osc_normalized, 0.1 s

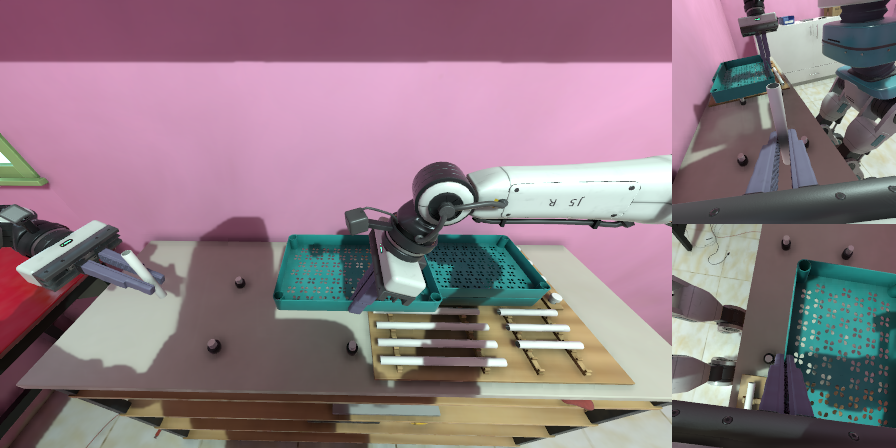R 384 -38 133, 0 33 -94, 100 -2 -1, 2. L 420 361 149, -17 -89 -42, -98 19 0, 13. Base. Head 0 40. Camera 155 0 519, 77 0 -64, 0 -100 0

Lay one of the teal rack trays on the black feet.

[-0.035, 0.141, -0.039, 0.000, 0.000, 0.000, 0.99, 0.000, 0.000, 0.000, 0.000, 0.000, 0.000, 1.00, 0.000, 0.000, 0.000, 0.000, 0.000]
